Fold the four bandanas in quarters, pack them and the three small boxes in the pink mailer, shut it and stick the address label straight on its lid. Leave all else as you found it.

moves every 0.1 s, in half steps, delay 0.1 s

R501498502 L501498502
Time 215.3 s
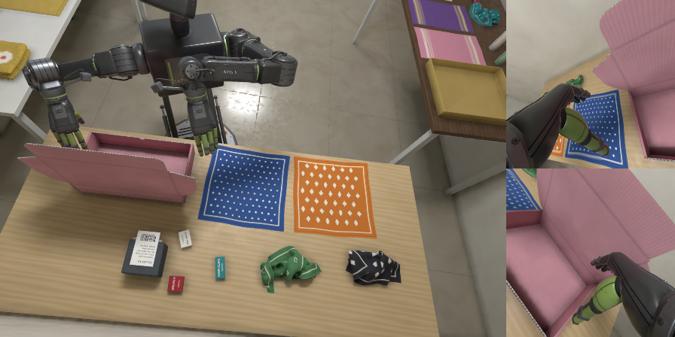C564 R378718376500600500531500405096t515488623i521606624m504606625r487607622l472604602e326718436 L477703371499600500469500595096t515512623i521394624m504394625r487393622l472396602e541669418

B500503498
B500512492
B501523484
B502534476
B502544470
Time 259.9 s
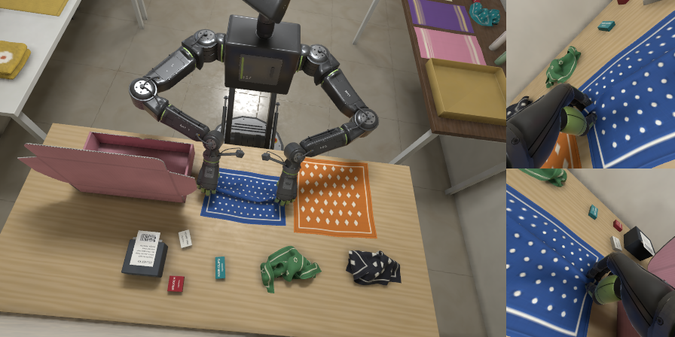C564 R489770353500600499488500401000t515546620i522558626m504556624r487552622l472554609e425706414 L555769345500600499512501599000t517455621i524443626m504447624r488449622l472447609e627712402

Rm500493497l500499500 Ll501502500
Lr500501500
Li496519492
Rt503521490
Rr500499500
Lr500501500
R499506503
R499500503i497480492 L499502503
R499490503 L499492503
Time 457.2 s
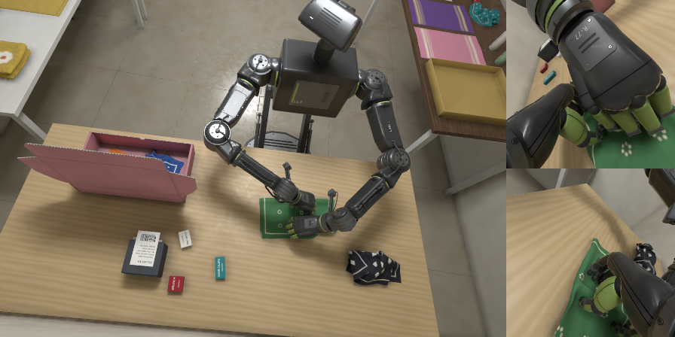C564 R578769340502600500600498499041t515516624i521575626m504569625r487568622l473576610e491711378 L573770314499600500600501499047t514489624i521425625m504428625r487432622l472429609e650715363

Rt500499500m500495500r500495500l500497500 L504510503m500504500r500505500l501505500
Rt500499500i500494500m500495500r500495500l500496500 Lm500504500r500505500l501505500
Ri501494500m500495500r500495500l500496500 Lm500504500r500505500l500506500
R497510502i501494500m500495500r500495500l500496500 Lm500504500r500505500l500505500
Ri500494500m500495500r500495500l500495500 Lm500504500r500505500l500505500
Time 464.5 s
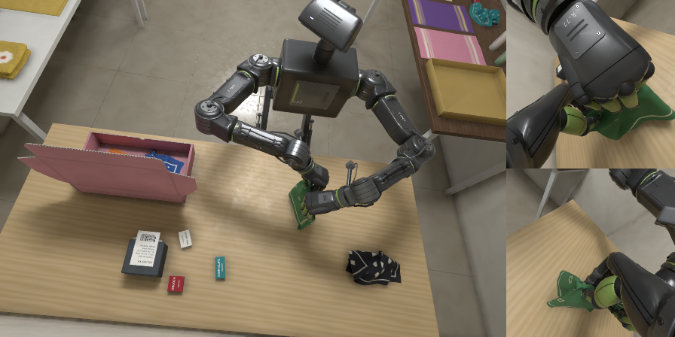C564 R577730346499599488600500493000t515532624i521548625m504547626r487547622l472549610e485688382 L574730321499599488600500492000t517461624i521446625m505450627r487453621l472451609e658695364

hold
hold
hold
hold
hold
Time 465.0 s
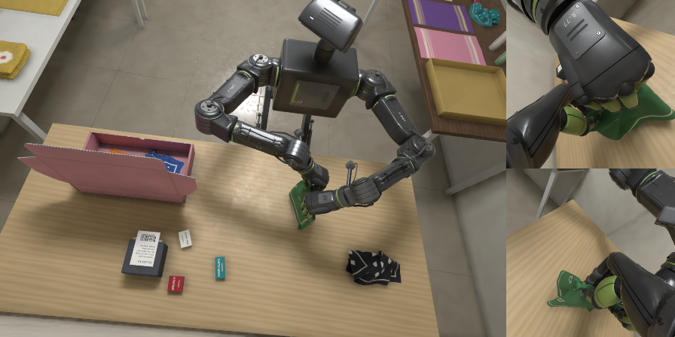C564 R577730346499599488600500493000t515532624i521548625m504547626r487547622l472549610e485688382 L574730321499599488600500492000t517461624i521446625m505450627r487453621l472451609e658695364

hold
hold
hold
R514496508 L516498507502500499500
R530496513503500501500 L530496513503500498500
R547494519504500500500e537484484 L545494519504500500500
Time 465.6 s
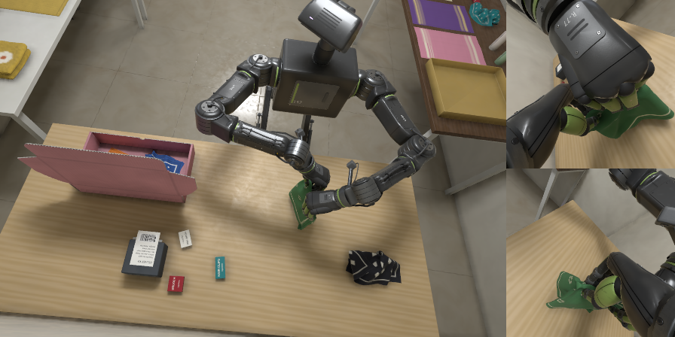C564 R579730347499599488600500493000t515532624i521548625m504547626r487547622l472549610e486687382 L576730322500599489600499492000t517461624i521446625m505450627r487453621l472451609e659695365

R557494521506502499500 L556494522505500502500e546500518
R560496522506502499500 L561496523506500499500e548496521
R560496522504500500500 L561496519506500499500
R558498518504500500500 L557498516506500499500
R558496514506500499500 L558496514506500499500
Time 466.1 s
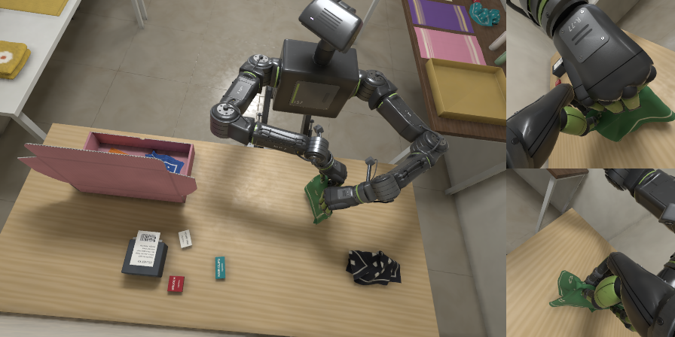C564 R596729353499600495600501492000t515532624i521548625m504547626r487547622l472549610e500684376 L593729327500600494600500492000t517461624i521446625m505450627r487453621l472451609e674695371

R559498511506500499500 L559496511509500500500
R558498506505500497500 L558498506
R558498502503500498500e553498489 L558498502504500500500
R562498500e561494491 L562498500503500498500
R567498497e569498492 L567500497
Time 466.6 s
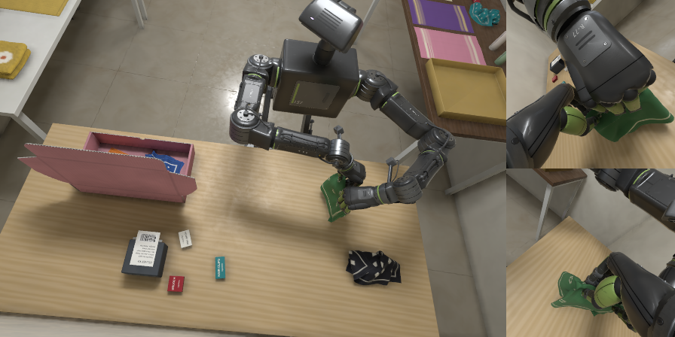C564 R612729354500600500600500493000t515532624i521548625m504547626r487547622l472549610e512684373 L609729329500600499600500492000t517461624i521446625m505450627r487453621l472451609e681697375

R571500497500502500500e574504493 L571500497502500499500
R574502498e574506498 L573500496
R571506497e574508502 L572504494
R564506496e571510504 L564504496
R552506499e557512505 L552506499
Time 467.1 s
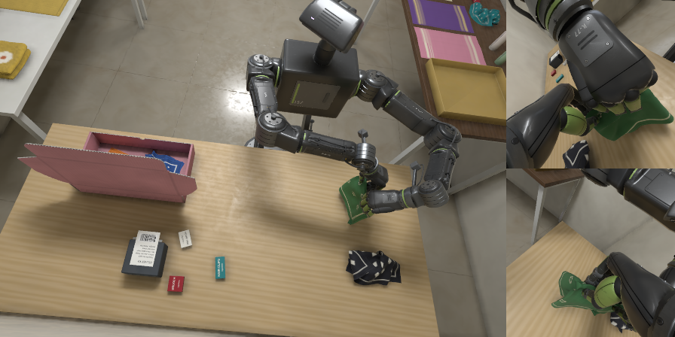C564 R634731352499600500600501492000t515532624i521548625m504547626r487547622l472549610e537685372 L631731327500600500600500492000t517461624i521446625m505450627r487453621l472451609e691699383

R532510500e539510504 L534510499
R513518499e519512501 L513518499
R489532501e491518496 L489530501
R470542503e470522491 L471540505
R453536506e456518490 L454536507
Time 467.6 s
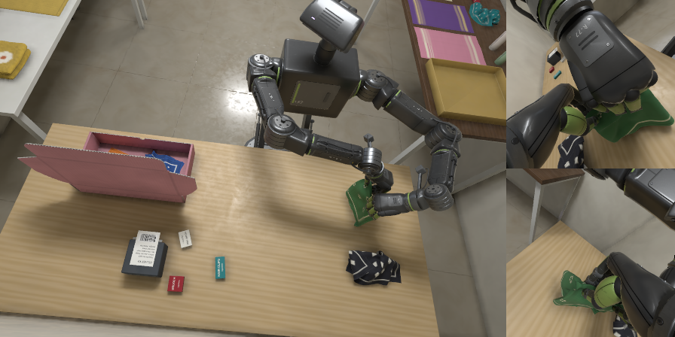C564 R636738352500600500600500492000t515532624i521548625m504547626r487547622l472549610e538689371 L633738327501600500600499492000t517461624i521446625m505450627r487453621l472451609e692701384

R444524506e448510492 L444526506
R440522508e443524493 L439522506
R443526509e444534494 L442524507
R445530508e446528498 L447528507
R448532506e454520500 L449532508
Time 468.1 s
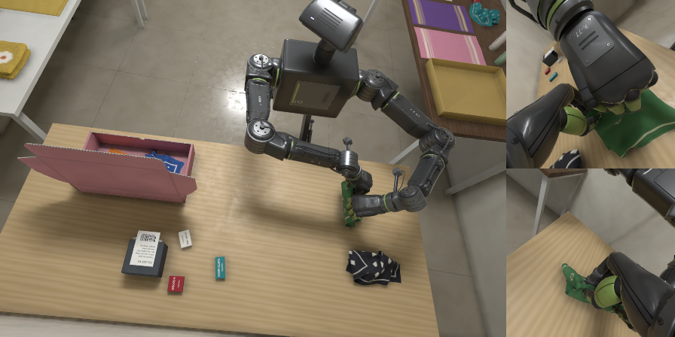C564 R620746353500600500600500492000t515532624i521548625m504547626r487547622l472549610e522694370 L618746328501600500600499493000t517461624i521446625m505450627r487453621l472451609e687704380

R453534506e460518502 L451534507
R451536507501498502500e456522504 L453536506
R450538505e459520504 L453536506
R453540506 L453538506
R453538506 L453538506
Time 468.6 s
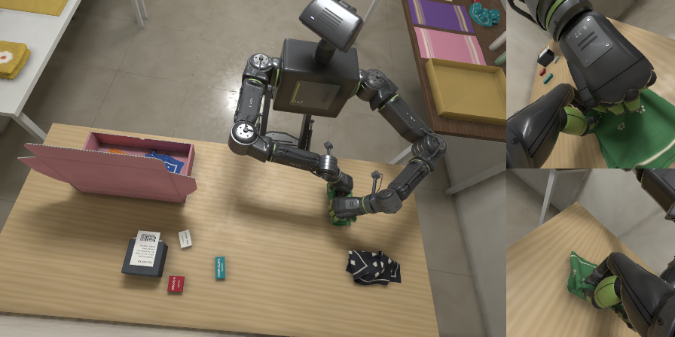C564 R607757354500600500600500492000t515532624i521548625m504547626r487547622l472549610e510700371 L605757329501600501600499492000t517461624i521446625m505450627r487453621l472451609e681709375

R451536507 L453536506
R448532506 L451532507e469512481
R449528508 L451528507e470510483
R457520505 L457518505e474508487
R471510505 L469510506
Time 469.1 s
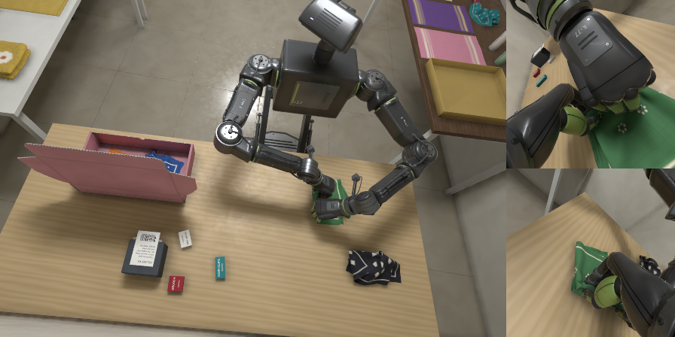C564 R595765355500600500600500492000t515532624i521548625m504547626r487547622l472549610e498705374 L592765330501600501600499493000t517461624i521446625m505450627r487453621l472451609e673712371

R486506503 L484504504
hold
hold
hold
R497496502t503526490m501493495 L497496502
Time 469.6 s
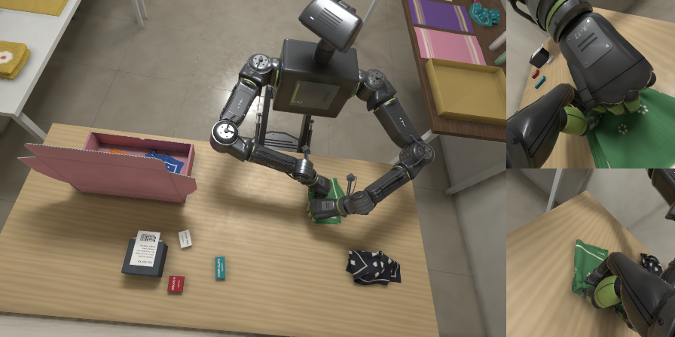C564 R593766356500600500600500492000t515532624i521548625m504547626r487547622l472549610e497705375 L590766330501600500600499493000t517461624i521446625m505450627r487453621l472451609e672712370

R492494502t502517494i500495497m501501498r499508501l498506501 L494496501t500485494i499506497m499502497r500493501l498493501
R492494502t501499500i501514502m500516501r499518501l498516501 L494494501t499506499i500490500m498486500r499483502l498483502
R494496501t500485501i500526501m499529502r499524500l500528500 L495494503t498520500i499484500m499474500r500474501l498474500
R495496503t500480502i499524501m501524501r500522499l502522499 L493494504t498525501i500478500m500479499r500482500l501480499
R493494504t499485501i499516499m501512499r501513499 L492496502t499518501i500485500r501491499
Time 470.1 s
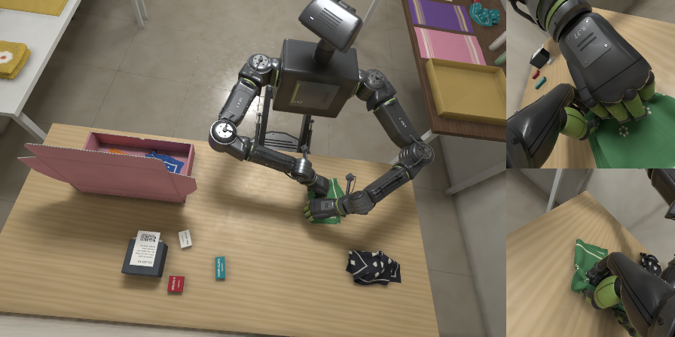C564 R591766356500600500600500492034t515522625i521570626m503572627r486570622l471574610e496705375 L589765330501600500600499493032t515476624i521431625m504428627r487429623l470427610e671712370

R492494502i500507499m501505498r501507499l501505499 L492496502m500495499r501493499l502493499
R492496502 L495494503
R494496501 L495494503
R495494503t500501500 L495496503
L495496503
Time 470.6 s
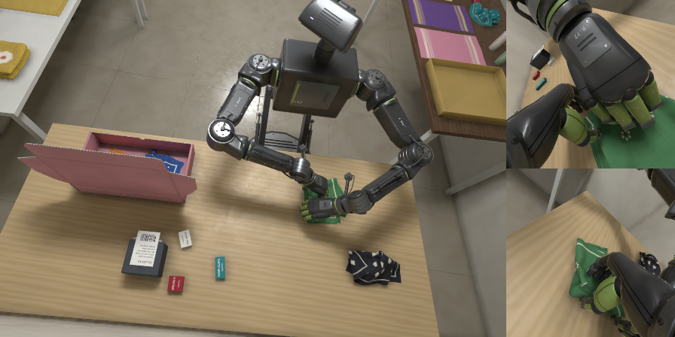C564 R590765356500600500600500492046t515516625i521577625m504577625r487577621l472579609e494705376 L587765331501600500600499493046t515484624i521423625m504424626r488423622l472421609e670712369

Lt500499500
hold
hold
R497480502 L496480500
R495460503e492476502 L493462499
R489446504499506498500e488466507 L494446501500496500500
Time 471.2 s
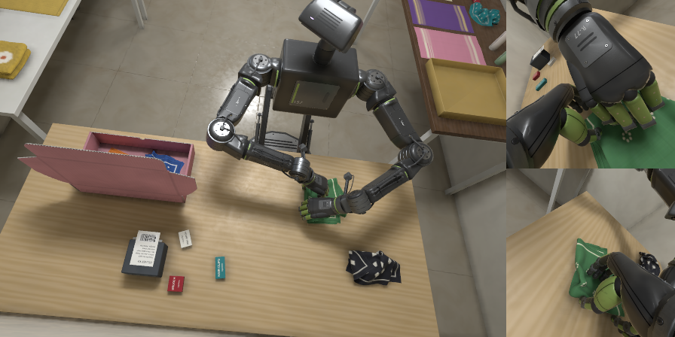C564 R589762356500600500600500492045t515517625i521577625m504577625r487577621l472579609e493702376 L586762330500600500600500493045t515483624i521423625m504423626r488422622l472421609e670710369

R484444504500512500500e483466510 L504442503500490500500
R480448504502520499500e476468514 L525442504500480500500
R475452505499526498500e471464518 L545444507498472501500
R473460506500530500500e472464520 L562452509498472501500
R472466507500530500500 L572460510500472500500
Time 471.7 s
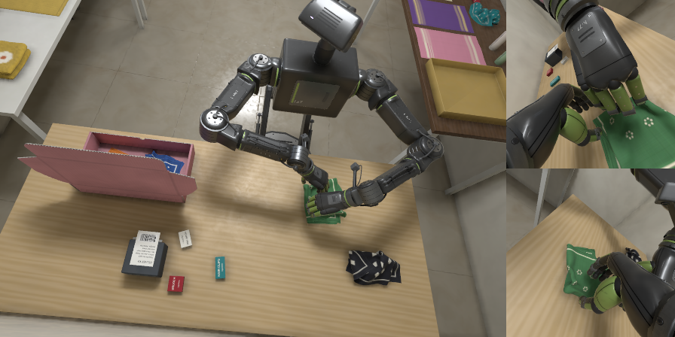C564 R585749356500600500598499478045t515517625i521577625m504577625r487577621l472579609e488694380 L591748331500600500600500507045t515483624i521423625m504423626r488422622l472421609e676703372

R473472506500528500500 L568468510500470500500
R474480503500530500500 L563478511500470500500e552484544
R476486502500532500500 L559484511500470500500e548486544
R478488501500530500500 L554486511500470500500e542492543
R477490499500530500500 L552490512500468500500e538492543
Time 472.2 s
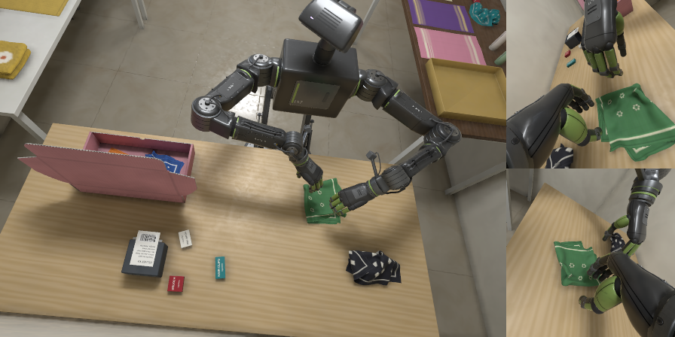C564 R578743357500600500587500451045t515517625i521577625m504577625r487577621l472579609e482687385 L609741333500600499594501534045t515483624i521423625m504423626r488422622l472421609e692699384

R477490499500532500500 L552492512500468500500
R478490498500532500500 L551490513500470500500
R479490496500532500500 L551490513502470499500
R478492494500530500500 L551494513502470499500
R478494494500532500500 L551494513500468500500
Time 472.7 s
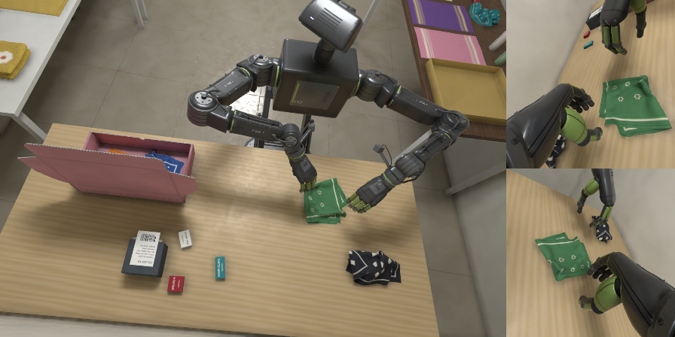C564 R571741356500600500567500425045t515517625i521577625m504577625r487577621l472579609e479684388 L625739337499600500578501563045t515483624i521423625m504423626r488422622l472421609e704698399

R480494493500532500500e503488501 L547494515500468500500
R482494492500530500500e504486500 L544494514500470500500
R485496494500522500500 L536496512500476500500
R491498496498516501500 L524498510501484497500
R495498498 L510498506501492497500
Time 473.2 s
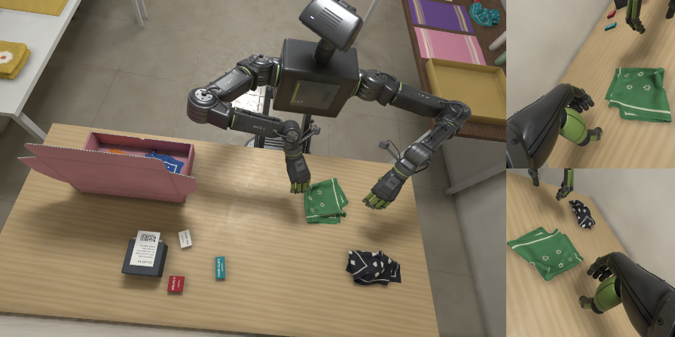C564 R567740354500600501546500411045t515517625i521577625m504577625r487577621l472579609e479682388 L637738340499600499560501580045t515483624i521423625m504423626r488422622l472421609e708698408

R497500499500502500500
L498498501500500500500
R497498504
hold
hold
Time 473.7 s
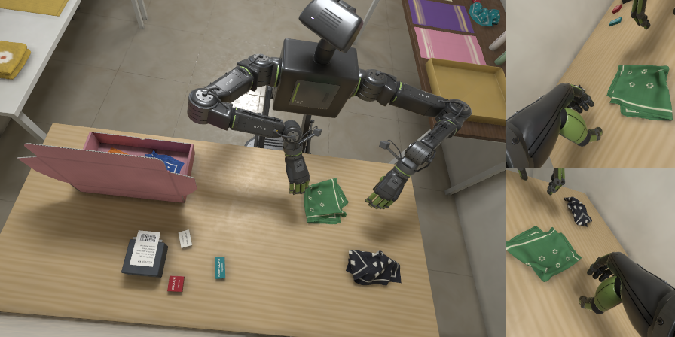C564 R566740353500600500543500410045t515517625i521577625m504577625r487577621l472579609e479682388 L638738340500600500557500582045t515483624i521423625m504423626r488422622l472421609e709698409

L497498504
hold
R497498502
L497496502
hold
R499498503
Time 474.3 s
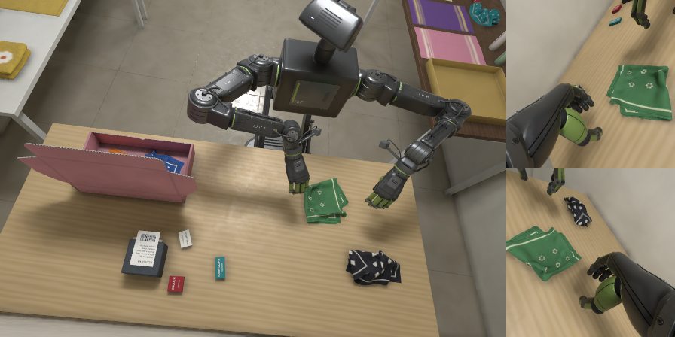C564 R566740353500600500543500410045t515517625i521577625m504577625r487577621l472579609e479682388 L638738340500600500557500582045t515483624i521423625m504423626r488422622l472421609e709698409

L497500504500496500500t500495500i500505500m500506500r500505500l500505500
L493502504500490500500
L488506507500482500500i500505500r500505500l500505500
L483508507500474500500t500497500i500504500m500504499r500505500l500505500
L482512508500470500500t500497500i500504500m500503500
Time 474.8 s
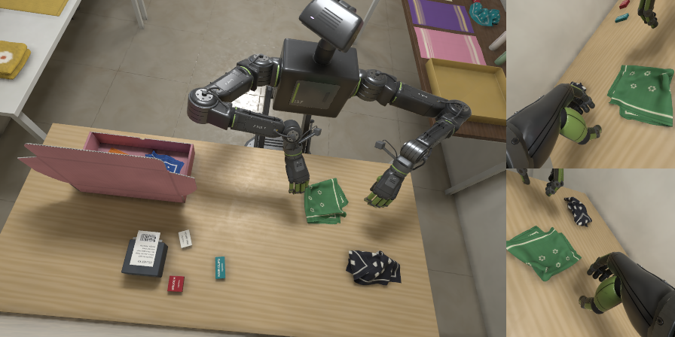C564 R566740353500600500543500410045t515517625i521577625m504577625r487577621l472579609e479682388 L637739341499600500548500588035t515478624i521428625m504429626r488428622l472426609e708698408

L482516508499468498500t500497500m500502500
L483520507499468498500m500501500
L485522506498468501500t501491498i500505499m500503499
L485524506500468500500t500498500i500501500m500501500
L483524507500470500500t500494499i500503500m500502500e483498469
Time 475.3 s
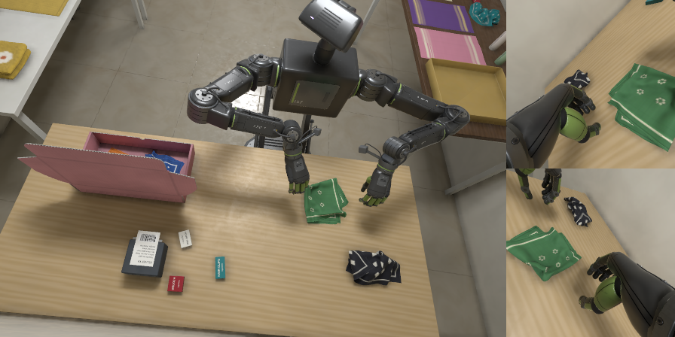C564 R566740353500600500543500410045t515517625i521577625m504577625r487577621l472579609e479682388 L632746342499600500516500599022t516471623i521434625m504433625r488431622l472429609e705700401

L485526506500470500500t499504501i500497500m500498500
L488526507500468500500i500498500
L486530508499468498500m500498500
L487532505499470498500
L487534505500470500500
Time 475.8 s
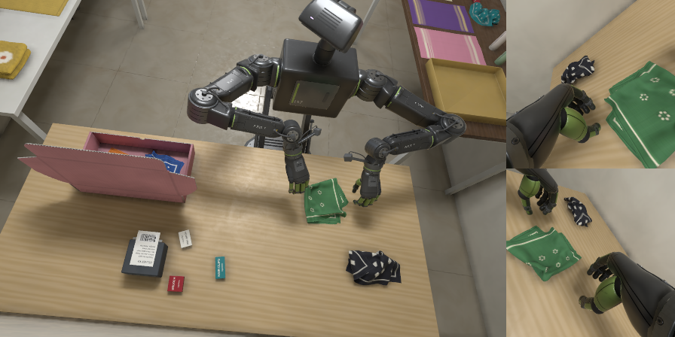C564 R566740353500600500543500410045t515517625i521577625m504577625r487577621l472579609e479682388 L628754343500600499487501599028t515475624i521432625m504432625r488431622l472429609e698701391

L490540506500468500500
L491538505497472499500
L493528504497480499500
L495516503500488500500
hold
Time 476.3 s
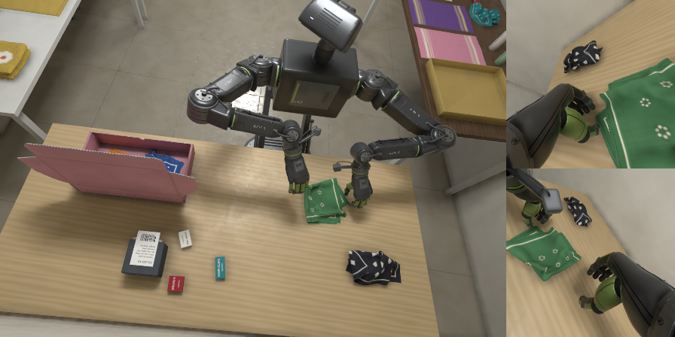C564 R566740353500600500543500410045t515517625i521577625m504577625r487577621l472579609e479682388 L626763344500600499465501594028t515475624i521432625m504432625r488431622l472429609e692706384

hold
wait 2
L501508502
L502518503
L503522505e501506502
L502520503e497504499
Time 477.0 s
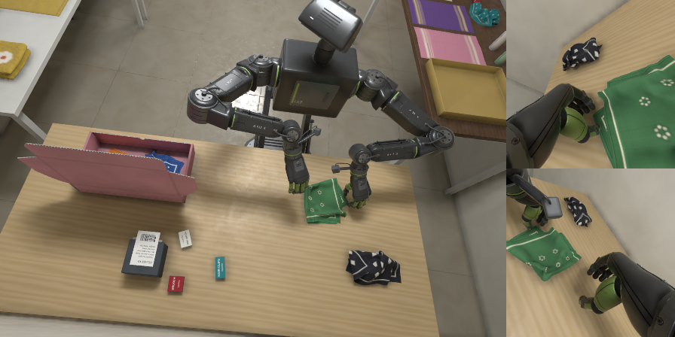C564 R566740353500600500543500410045t515517625i521577625m504577625r487577621l472579609e479682388 L627766344500600499465501594028t515475624i521432625m504432625r488431622l472429609e692708384

L501510502
L499504503
hold
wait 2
L499500503
L499504503
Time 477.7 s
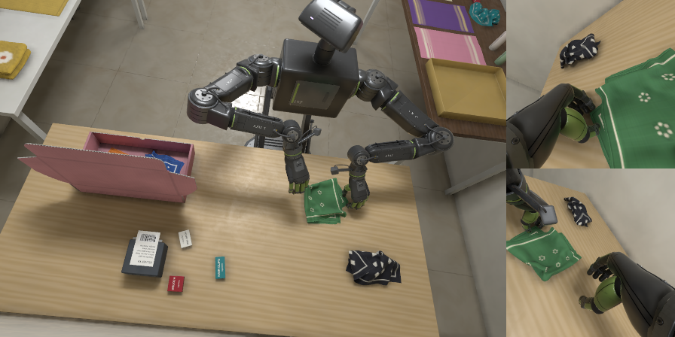C564 R566740353500600500543500410045t515517625i521577625m504577625r487577621l472579609e479682388 L627769345500600499465501594028t515475624i521432625m504432625r488431622l472429609e692708384

L500506500
L500508500
L499510503
L501508502
Lt501499500i500499500r500504500l500503500
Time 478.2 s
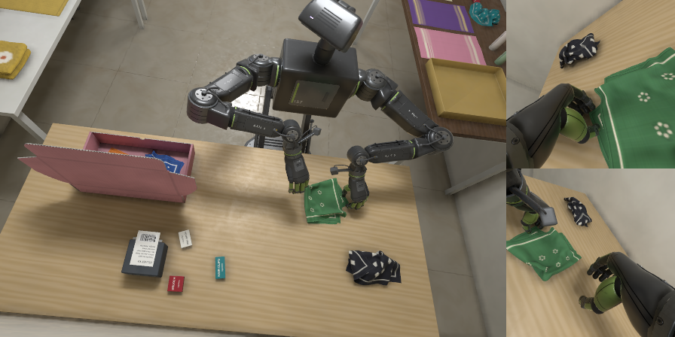C564 R566740354500600500543500410045t515517625i521577625m504577625r487577621l472579609e479682388 L627770344499600499465501594028t514475624i521432625m504432625r488431622l472429609e692709384

Lt502495500i500501500m500501500r500505500l500505500
Lt502491498i500504499m500502499
Lt502490498
L501506502m500502500r500502500l500501500
Lt500498500m500501500
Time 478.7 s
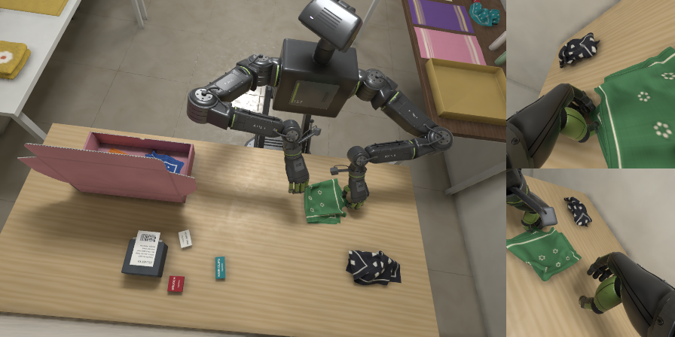C564 R566740353500600500543500410045t515517625i521577625m504577625r487577621l472579609e479682388 L627770344499600499465501594020t515469623i521435624m504433624r488436622l472434609e692709385

Lt500502501i500499501m500500501l500501500
Lt500499500i500501500m500501500
L500506504t500497500i500502500r500501500l500502500
Lm500502500
L500508504r500501500
Lt500497500i500503500m500502500r500502500l501501500
Ll501502500
Lt500497500i500503500
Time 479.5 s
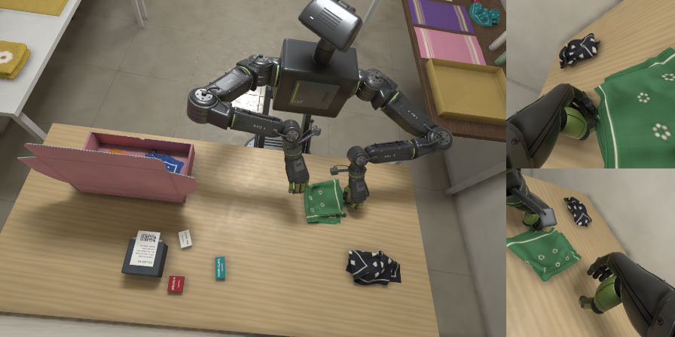C564 R566740353500600500543500410045t515517625i521577625m504577625r487577621l472579609e479682388 L627770344500600498465502594013t515464622i521437624m504436624r488439622l472437609e692709385

Lt500497499i500504499m500502500r500502500l500502500
hold
Lm500502500l500501500
Lt500499500l500501500
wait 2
Li500502500r500501500
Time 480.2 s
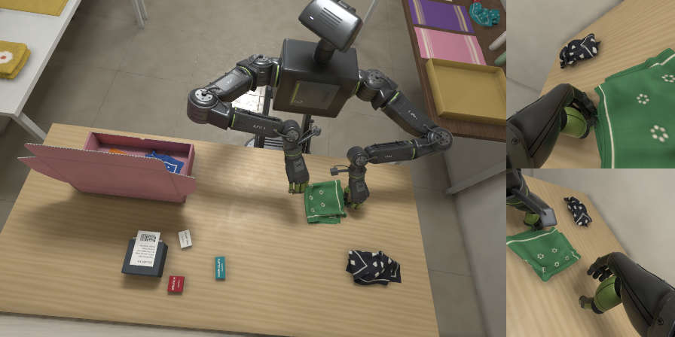C564 R566740353500600500543500410045t515517625i521577625m504577625r487577621l472579609e479682388 L627770344500600498465502594005t516460622i521440624m504439624r488442622l473440609e692709384

Lt500499500
L498508505
Li500503500m500501500l500501500
Lt500499500m500501500r500501500
hold
Lm500501500l500501500
Lt500498500i500503500m500501500r500501500
Ll500501500
Lm500501500r500501500l500501500
Lt500498499i500504499m500502500r500502500l500502500
L498508508
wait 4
Lt500498500
hold
hold
Lt500498499m500501500l500501500
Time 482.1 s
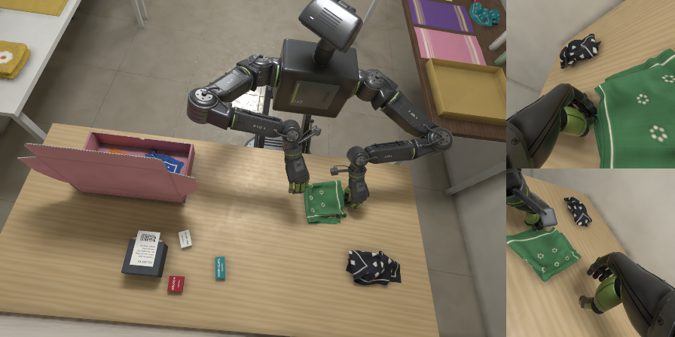C564 R566740353500600500543500410045t515517625i521577625m504577625r487577621l472579609e479682388 L627770344500600497465502594001t516458622i521442625m504443625r488446622l472444609e692709384

Lt500497499i500504499m500502500r500501500
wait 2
Lt500494498i499506498m500502499
Lt501486494i499511496m500504498
L499506507t502480491i499514495m500506497
L499504507
Li499515495
Lt502482491m501505498r500501500l500501500
Lt502482491i499516494m501505498
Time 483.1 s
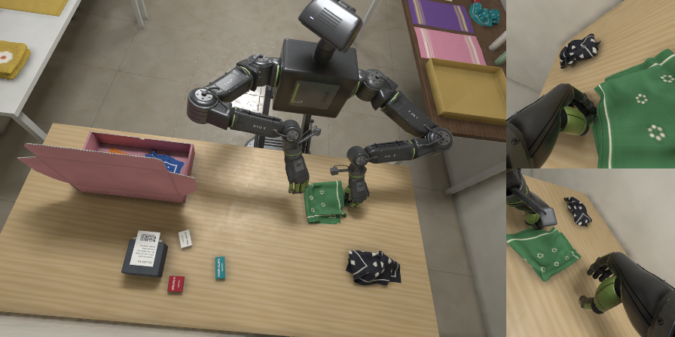C564 R566740353500600500543500410045t515517625i521577625m504577625r487577621l472579609e479682388 L627770344500600498465502594000t516454621i521441625m504446623r488447622l472445609e692709384

Li499517494r500502500l500502500
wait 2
Lt503483492m500501500
hold
R498496501t500501500r500497500l500497500 L500502504
R492494502502504495500t501508499i500496500m500499500 L500486504502504499500t503482491i499518493m500502500r500501500l500501500
R486490499505510488500t500503500m500496500 L502464503501506497500
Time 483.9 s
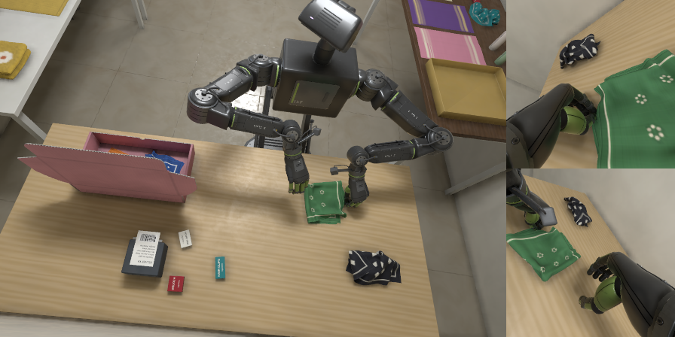C564 R566740353500600500543500410045t515517625i521577625m504577625r487577621l472579609e479682388 L627770344500600498465502594000t516453621i521441626m505450622r488449622l472447609e692709384

R478484498506516483500t501509499i500495500m500497500 L501438502498508497500
R474482498506518478500t500499500i500499500m500501500 L498424501496510497500i500519493
R473484497507516476500m500499500 L497418499492514498500
R476484493507514476500 L496418497490518499500e510462515
R477486492507512476500i500501500 L494418494488520500500m500502499r500501500l500501500e511462517
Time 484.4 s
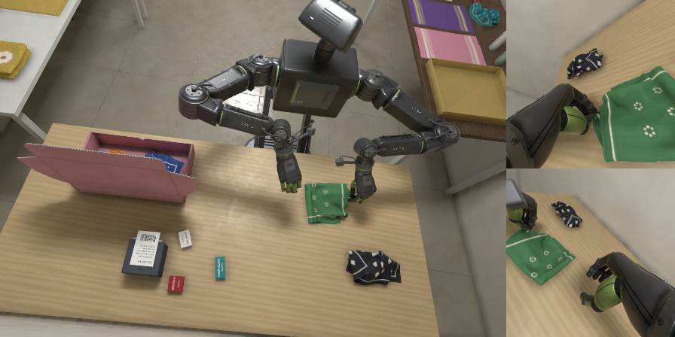C564 R561737352517598505531499405036t515523624i521572625m504575625r487574621l472576609e470686395 L627754344502600495474505596000t516453621i521441626m505450623r488449622l472448609e694702387

R476486490504512475500t500499500 L491416491486520499500e510466515
R476488490503512473500 L486416492486520499500
R478488489503510473500 L483416491486520499500
R479488487504510475500 L482416487487520501500
R482490487506512474500 L482416485487522501500
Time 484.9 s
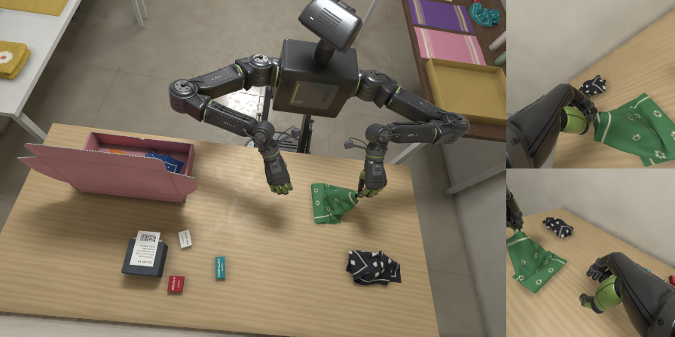C564 R556733349542591506519498402037t515521624i521573625m504573625r487574621l472576609e461692404 L624731341500598482493518598000t516452621i522441626m505451623r488450622l472448609e697693390

R483490486506512474500e482514526 L481416486486522499500
R486490487504512475500e482508526 L481416486486520499500
R489490488503512473500 L479416487487520501500
R493492488503510476500 L480418488485520502500e498474505
R496492489502508478500 L480418488486520503500
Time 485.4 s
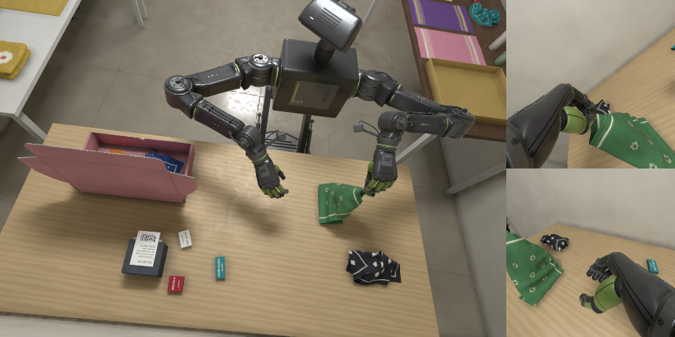C564 R553730344565575504507500400037t515521624i521573625m504573625r487574621l472576609e456697412 L618706336495595469514532594000t516452621i522441626m505451623r488450622l472448609e696685391

R499492489500508479500 L482420487487520505500
R498494488500508479500 L480420488485520506500
R499492487498508480500 L478418489485518506500t502485493
R500492488498508480500 L477420488485518506500
R503494489501508481500 L474420487485520506500e488482495
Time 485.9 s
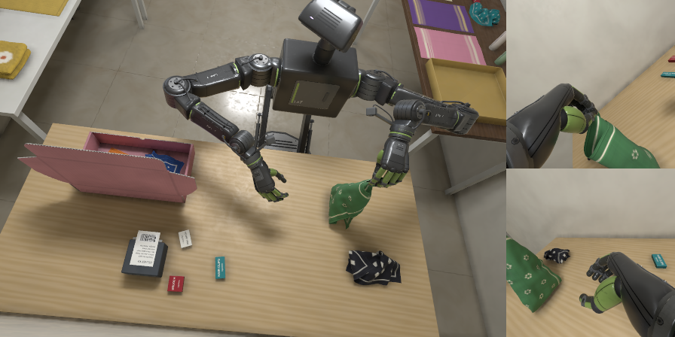C564 R553727340579561499499499400037t515521624i521573625m504573625r487574621l472576609e455700414 L611683331484589458529545584000t516449620i522445625m504450623r488450622l472448609e694681390

R505496488499508482500 L474420487487520505500m500503499r500501500e487480493
R506496490499506482500 L475424489487518505500e483482489
R505496493498506485500 L481442490490514506500e485488490
R504498495499504489500 L487460493493510504500i498516494l501501500
R504496500 L495478498i498516493
